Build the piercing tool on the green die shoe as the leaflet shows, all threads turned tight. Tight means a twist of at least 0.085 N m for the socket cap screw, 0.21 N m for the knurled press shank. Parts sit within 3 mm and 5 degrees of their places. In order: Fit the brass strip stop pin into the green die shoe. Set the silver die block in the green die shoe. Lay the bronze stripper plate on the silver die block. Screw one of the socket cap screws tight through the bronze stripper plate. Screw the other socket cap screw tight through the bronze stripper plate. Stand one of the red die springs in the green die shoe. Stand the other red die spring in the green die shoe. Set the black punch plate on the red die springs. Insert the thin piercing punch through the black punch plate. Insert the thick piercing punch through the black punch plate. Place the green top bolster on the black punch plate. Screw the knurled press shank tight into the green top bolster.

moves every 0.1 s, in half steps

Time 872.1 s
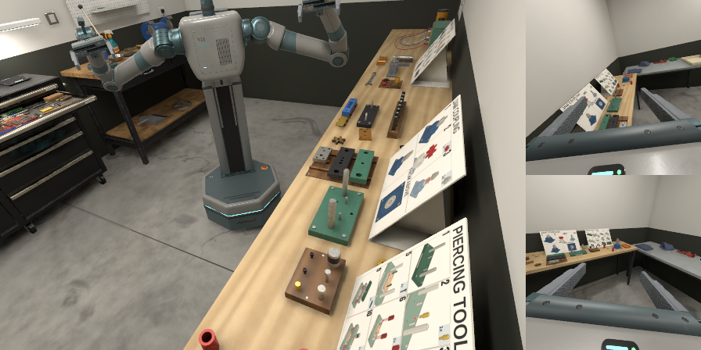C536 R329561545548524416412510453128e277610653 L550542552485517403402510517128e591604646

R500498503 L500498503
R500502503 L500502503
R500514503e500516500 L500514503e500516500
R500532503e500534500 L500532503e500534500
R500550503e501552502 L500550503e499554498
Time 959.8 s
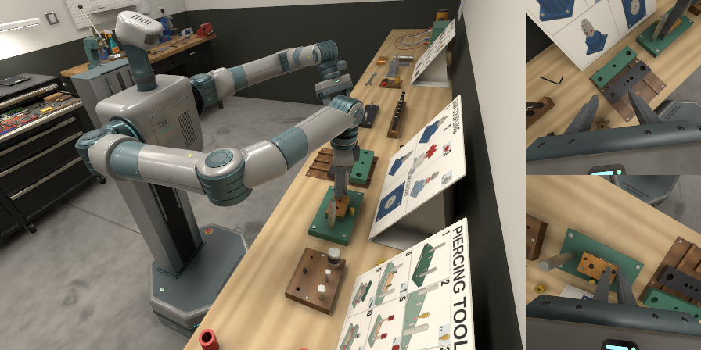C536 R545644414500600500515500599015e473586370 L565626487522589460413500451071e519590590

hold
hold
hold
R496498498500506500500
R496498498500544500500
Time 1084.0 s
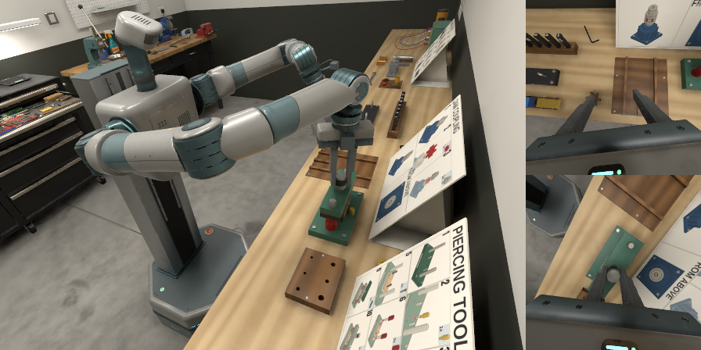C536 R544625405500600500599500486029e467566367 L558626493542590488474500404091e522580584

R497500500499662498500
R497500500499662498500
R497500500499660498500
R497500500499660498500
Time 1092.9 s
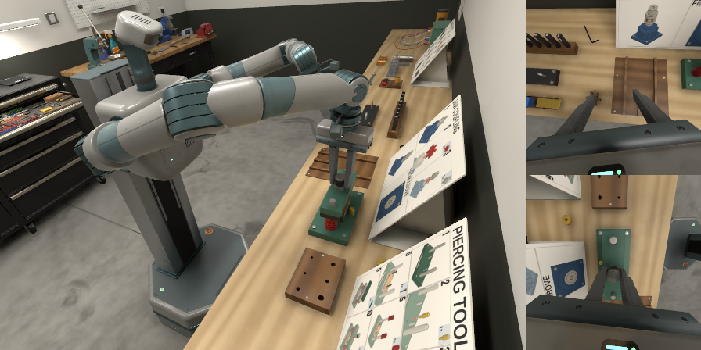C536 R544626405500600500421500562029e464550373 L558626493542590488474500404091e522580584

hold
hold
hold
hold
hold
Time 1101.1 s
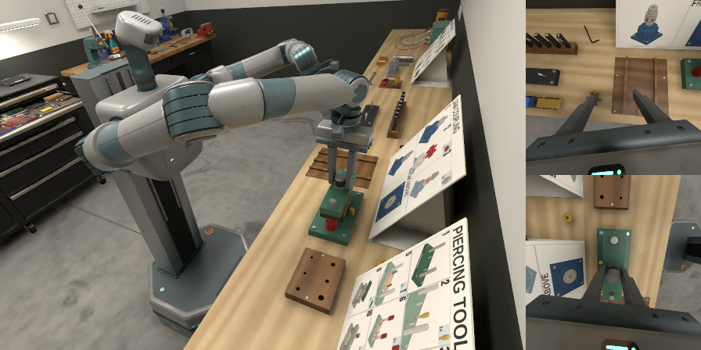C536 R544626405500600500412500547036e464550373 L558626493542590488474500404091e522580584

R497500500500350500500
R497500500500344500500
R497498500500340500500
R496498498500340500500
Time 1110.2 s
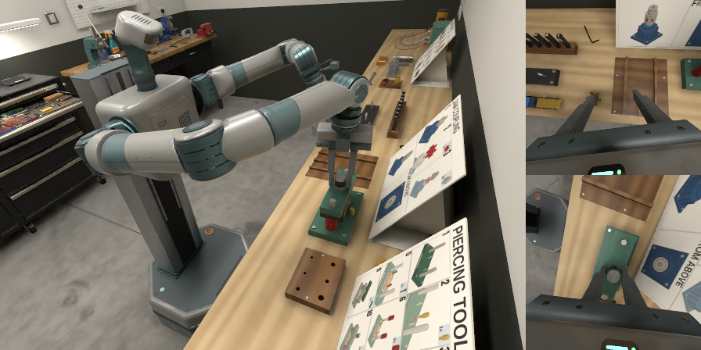C536 R544627405500600500598500481036e467567367 L558626493542590488474500404091e522580584

R497498500500342500500
R497498500500350500500
R497498500500388500500
R496500498500432500500
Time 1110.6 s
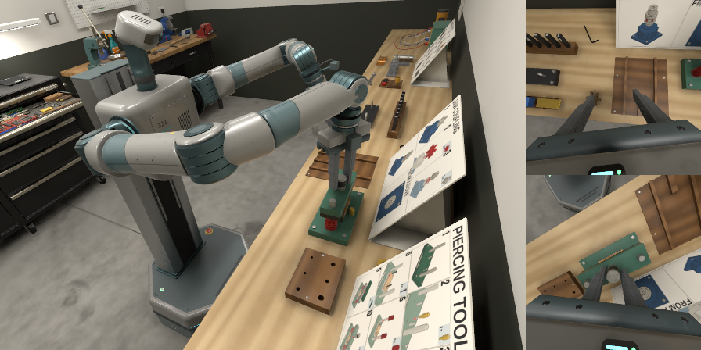C536 R544627405500600500586500550036e468569366 L558626493542590488474500404091e522580584

hold
R497498500500490500464
hold
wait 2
R497498500500506500500
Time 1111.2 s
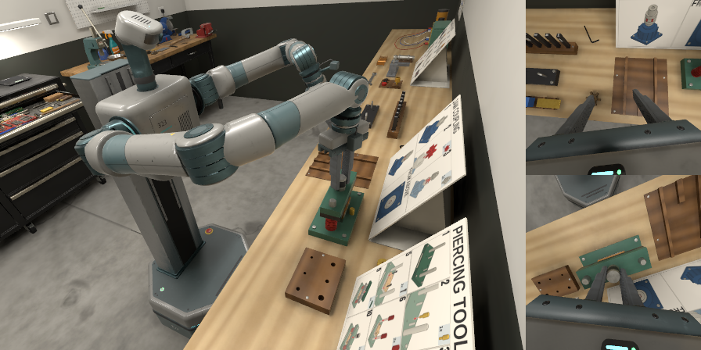C536 R544627405500600500582500557029e468569366 L558626493542590488474500404091e522580584

R497498500500544500500
R497498500500586500500
R497498500500622500500
R497498500500640500500
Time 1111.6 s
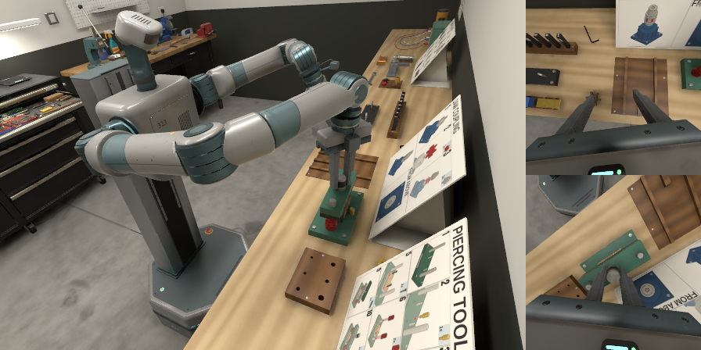C536 R544627405500600500596500528029e468568366 L558626493542590488474500404091e522580584

R497498500500648500500
R497498500500652500500
R497498500500652500500e499482508
R497498500499652498500
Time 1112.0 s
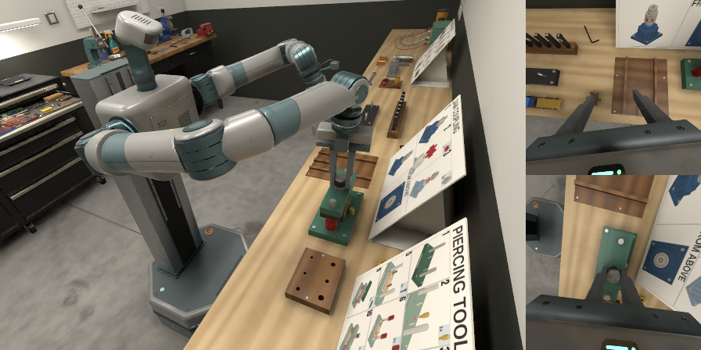C536 R544627405500600500588500453029e467566367 L558626493542590488474500404091e522580584

R497498500499652498500
R497498500499652498500
R497498500499652498500
R497498500499652498500
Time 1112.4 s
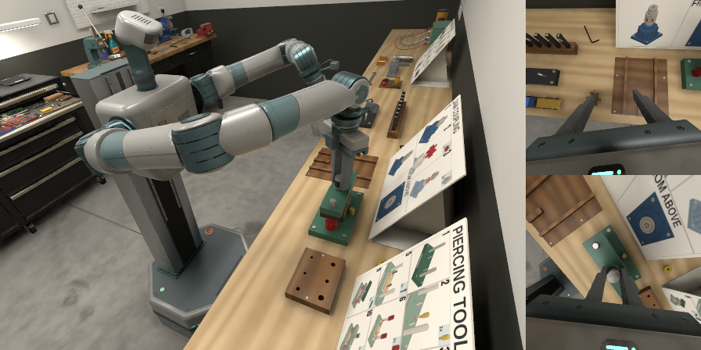C536 R544627405500600500529500404029e467563368 L558626493542590488474500404091e522580584

R497498500499652498500
R497498500499652498500
R497498500499652498500
R497498500499652498500e498474514
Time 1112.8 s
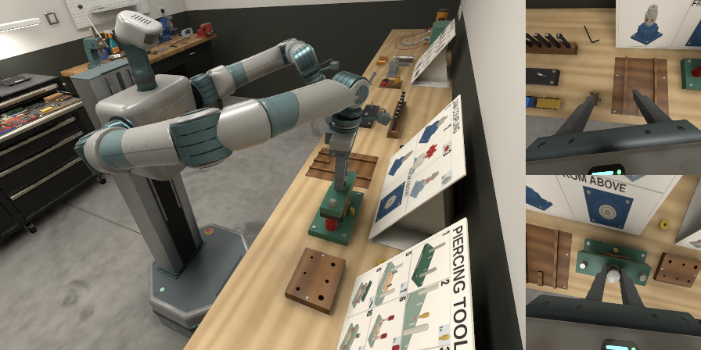C536 R544627405500600500452500412029e466561368 L558626493542590488474500404091e522580584

R497498500499652498500
R497498500499652498500
R497498500497652500500
R497498500497646500500
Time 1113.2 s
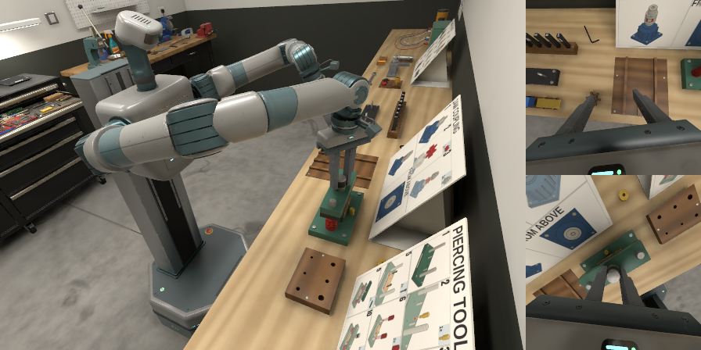C536 R544627405500600500404500472029e465556370 L558626493542590488474500404091e522580584

R497498500497608500500
R496496498499568498500
hold
R498496497
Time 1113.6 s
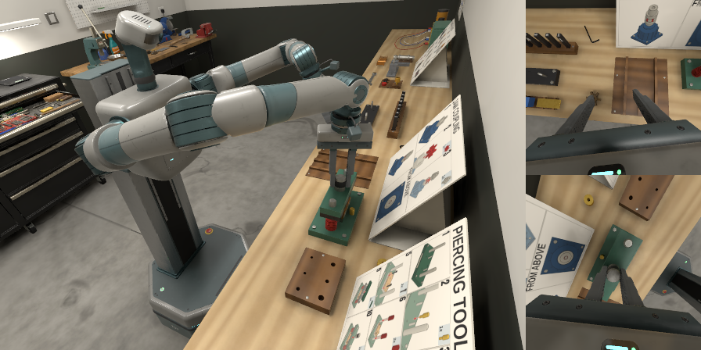C536 R544627405500600499401500516029e465554371 L559626494542590488474500404091e522580584

hold
R496496498500506500500
hold
hold
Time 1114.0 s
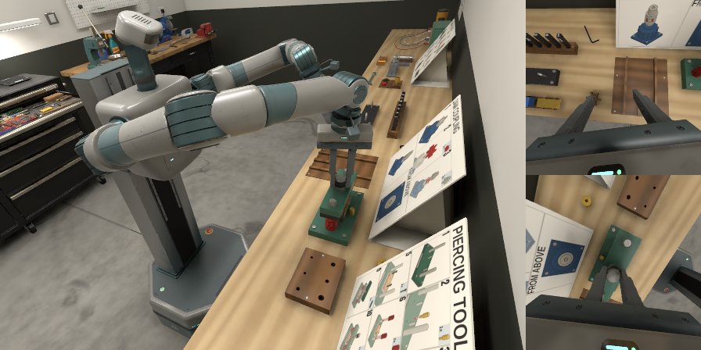C536 R544627405500600499402500518029e465554371 L559626493542590488474500404091e522580584

R496496498500504500510
hold
R497498500
hold
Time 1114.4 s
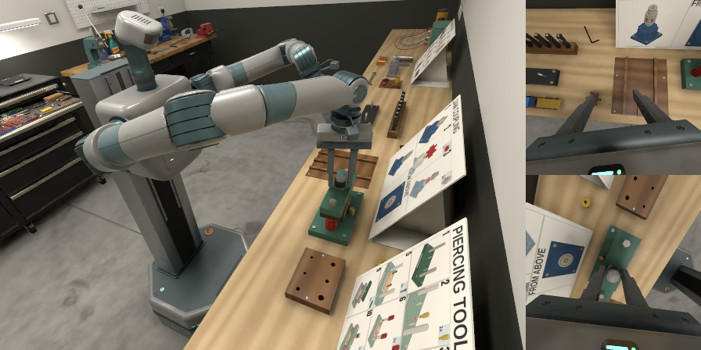C536 R543627405500600499402500520039e465553371 L558626493542590488474500404091e522580584

hold
hold
R496466498
R494436495500498500503
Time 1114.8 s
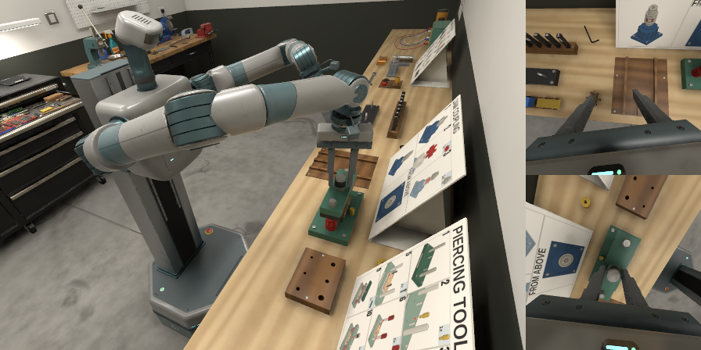C536 R544625405500600499402500520039e465553371 L559626493542590488474500404091e522580584

R476420478496490498500
R455428457492480496519
R428456431486468495500
R412484411485458494506
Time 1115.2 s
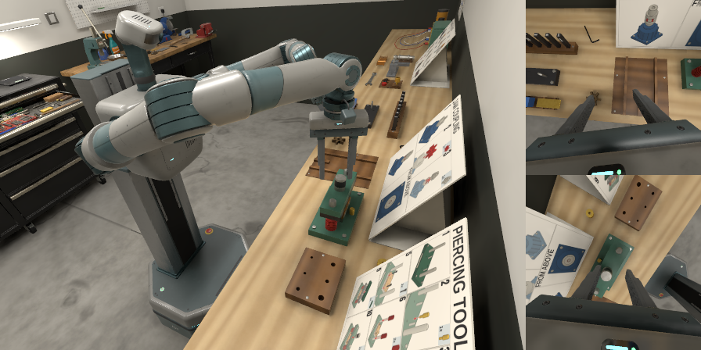C536 R537615398502600495400503510064e459547368 L558626494542590488474500404091e522580584

R402504401482454493500
R397514397481450494500
R397518397480450493500
R396520398480450493500e393496408
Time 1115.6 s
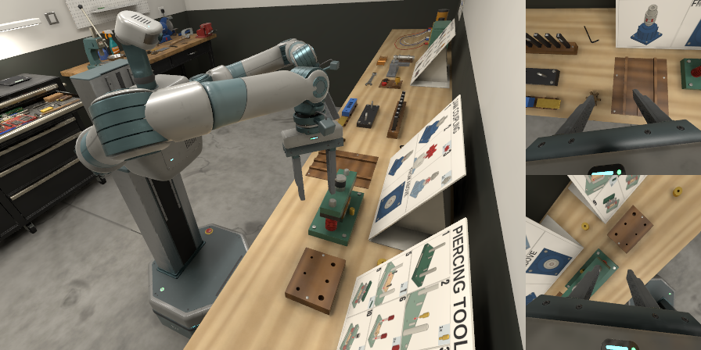C536 R523617383509599486402506484064e445544352 L558626493542590488474500404091e522580584

R394520397480450493500
R394520397481450494500
R396518398481450494500
R397520397481452494506
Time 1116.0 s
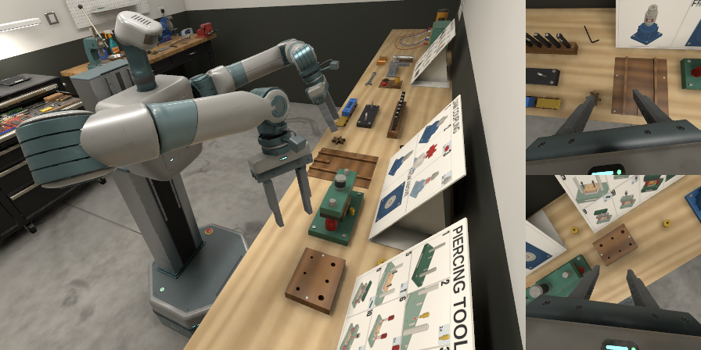C536 R507621368517596479410507458066e427545338 L558626493542590488474500404091e522580584

R398518399480452493500
R398520399478452494512e362540427
R397520400478450494500e355546434
R399520403481452494508e350554441
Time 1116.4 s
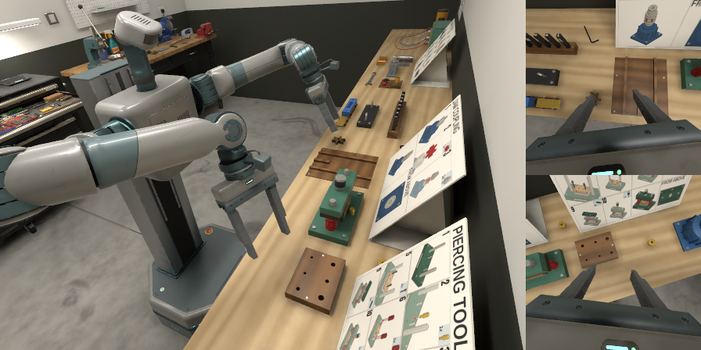C536 R493624352527593475424504435090e405551326 L558626493542590488474500404091e522580584

R409516413482456496500
R424514427485464496500
R449508453490476497500
R471504475
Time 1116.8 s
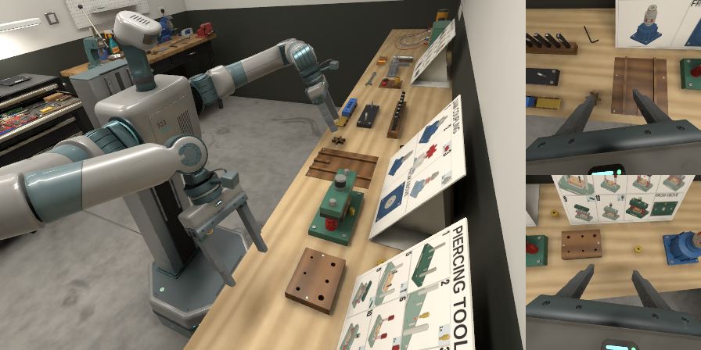C536 R482626341534590474437501422090e385559319 L558626493542590488474500404091e522580584

R488502491497494500500
hold
hold
hold
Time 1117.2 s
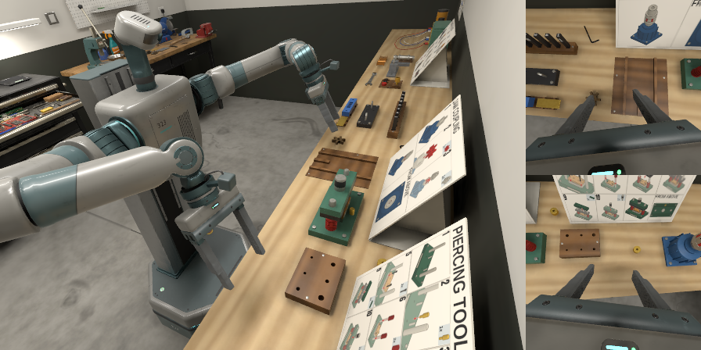C536 R481626340534590473438500421090e383561319 L558626493542590488474500404091e522580584

hold
hold
hold
hold
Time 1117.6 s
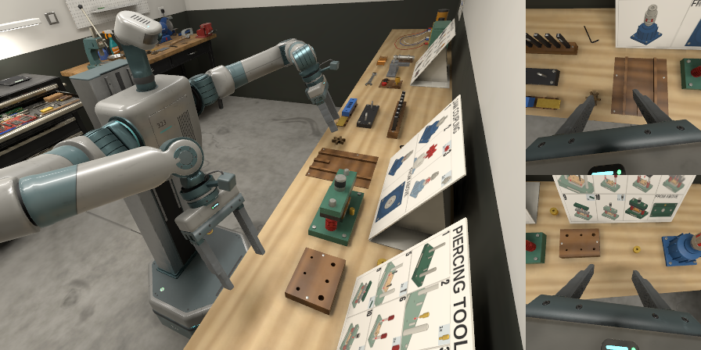C536 R481626340534590473438500421090e383561319 L558626493542590488474500404091e522580584

hold
hold
hold
hold
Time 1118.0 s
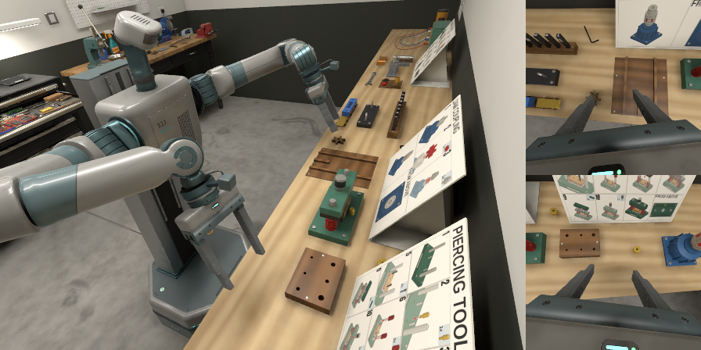C536 R481626340534590473438500421090e383561319 L558626493542590488474500404091e522580584

done
